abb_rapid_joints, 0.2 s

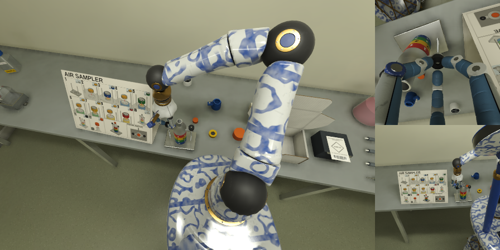R joints -151 -47 -102 122 -55 61 51, 381 191 168, 0 0 -100, 89 46 0, 16, tips 0 -16 146, 14 8 147, -14 8 146. Torso joints 574. Base. Head -6 60. Camera 6 144 782, 50 -5 -87, -10 -99 0
MoveAbsJ [-150.8,-46.9,-101.5,122.2,-54.9,60.7,51.4], vmax, fine, tool0;
g_MoveTo 16.5;
Set_thumb [0.0,-16.4,146.5];
Set_index [14.3,8.0,146.9];
Set_middle [-13.7,8.1,146.5];
Set_torso [574.3];
Set_base [0.0,0.0,0.0];
Set_head [-5.9,60.1];

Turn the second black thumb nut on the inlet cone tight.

MoveAbsJ [-150.2,-51.7,-98.8,122.4,-59.2,64.4,29.2], vmax, fine, tool0;
g_MoveTo 16.3;
Set_thumb [0.0,-16.4,146.7];
Set_index [14.0,8.5,146.7];
Set_middle [-13.9,7.1,146.5];
